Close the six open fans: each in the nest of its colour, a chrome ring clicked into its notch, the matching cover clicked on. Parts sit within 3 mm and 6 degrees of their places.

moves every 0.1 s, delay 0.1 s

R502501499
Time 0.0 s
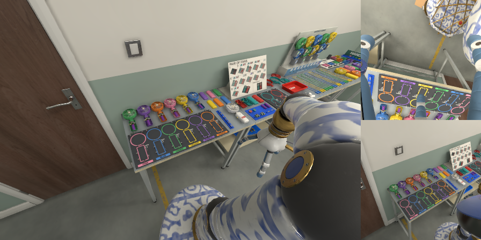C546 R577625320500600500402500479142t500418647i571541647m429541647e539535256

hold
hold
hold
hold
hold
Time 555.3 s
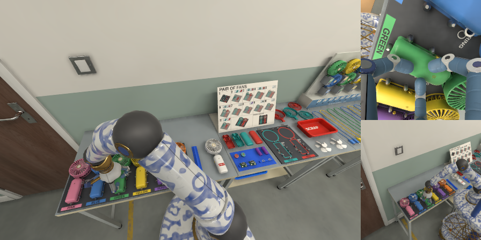C546 R422677312501600500480500598026t500479630i518510631m482510631e477558292

R501475499t500465514i531518513m472517512
R500475500t500472507m476514508
R500480501t500486502
R499488507t500496500
R497496516m498501500
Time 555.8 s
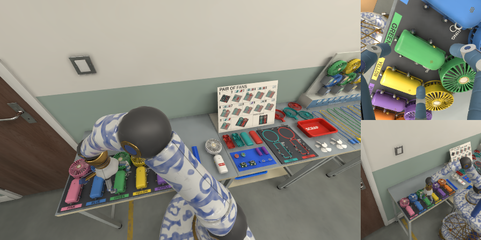C546 R422666312501600500480500598100t500441647i550528646m450529647e482553290

R494500530
R492501540
R492500545500501501500
R493500544
R494500533
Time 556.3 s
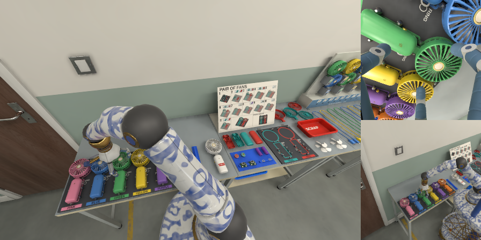C546 R418665331501600500480500598100t500442646i550529646m449529647e480558298

R496500521
R499500510
R500501503
R500505500
R500509499
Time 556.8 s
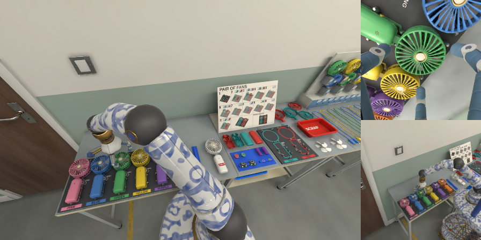C546 R417666339500600500481500598100t500442646i550529646m449529647e478563303

R500513500
R500514500
R500512500
R500510500
R500506500
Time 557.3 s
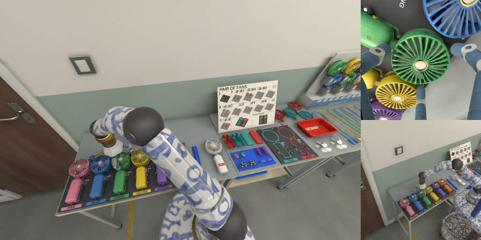C546 R417673339500600500481500598100t500442646i550529646m449529647e476566304

hold
hold
Rt500504500i497498500m503499500
Rt500506500i495497500m504498500
Rm504498500
Rt500499500i499500500m504497500
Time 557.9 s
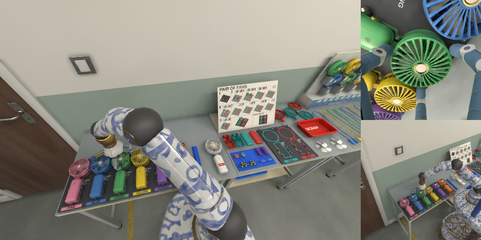C546 R417674339500600500481500598095t500445646i548528646m452528647e476566305

Rm504497500
Rm501500500
Rt500506500i491494500m508496500
Rt500513499i482490498m516491498
R500499500t500519499i475486496m523487496
R500498500i477487496
hold
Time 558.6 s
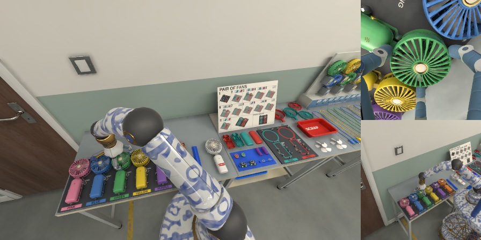C546 R417674339500600500481500598090t500446646i546527646m455525646e476566305

R500498500
R501499500500499500500
R501500500
R501501500t500512499i483489498m517491498
Rt500504500i494496500m506497500
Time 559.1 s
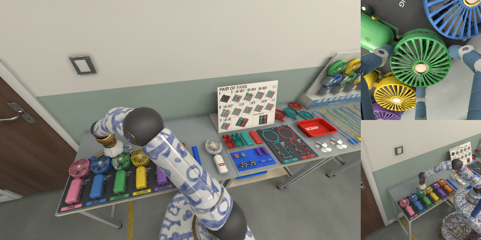C546 R417674339500600500480500598090t500446647i546527646m455525646e476566305

R500500500t500499500i501500500m499500500
Rt500499500i501501500m499501500
Rt500498500i501501500m498501500
Rt500498500i502501500m498501500
Rt500496500i503502500m497502500
Rt500497500
Rt500499500i502501500m497502500
hold
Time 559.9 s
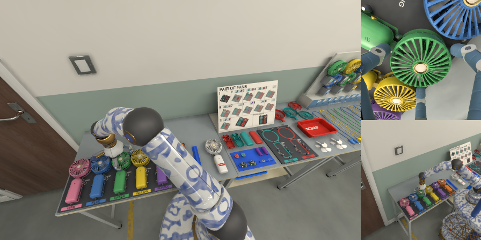C546 R417674339500600500480500598100t500441647i550530646m451528647e476566305

hold
hold
R500494500t500506500i495497500m504498500e505497502
R500486500
R501477500i496497500
R501469500t500504500i495497500m505497500
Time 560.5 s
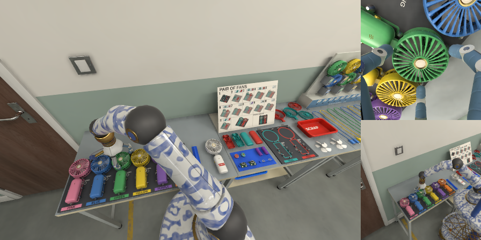C546 R417670339500600500480500598093t500446647i547527646m453527647e477565305

R500460500t500498500i500499500m501499500
R500455500t500499500i496497500m504498500
R500456499t500499500i501501500m499501500
R500461499t500501500i501501500
R500472500
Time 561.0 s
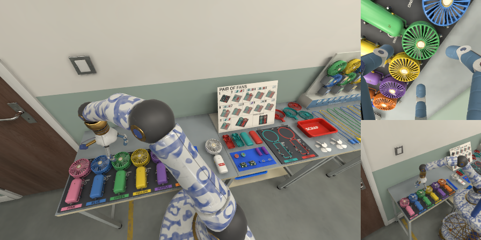C546 R417648339500600500480500598088t500446647i544525646m456526647e483557301

R500482500
R500491500
hold
hold
hold
R506504501t500495500i505503500m495503500
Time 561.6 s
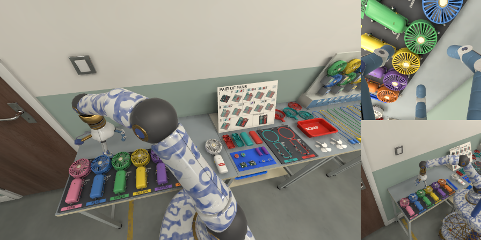C546 R417641339500600500479500598090t500447647i545526646m454527647e485555299

R513509503
R522515505
R531520506m498501500
R538524507
R540528507500499500500
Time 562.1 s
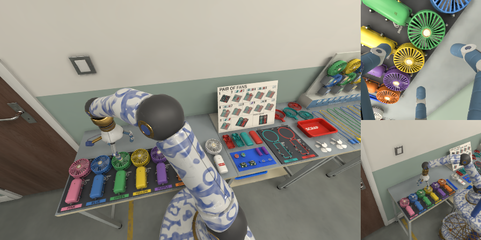C546 R426647341500600500479500598100t500442647i550529646m450529647e489553300

R533532506
R523532505
R512526502
R504519501
R500509500500499500500
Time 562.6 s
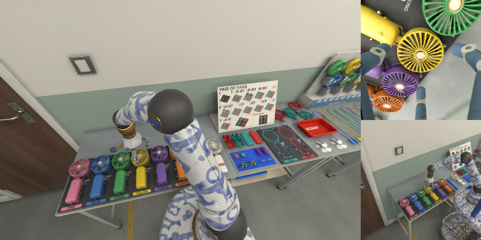C546 R441663344500600500479500598100t500442647i550529646m450529647e493552303

hold
hold
hold
R500500500
R500503500
R501507501
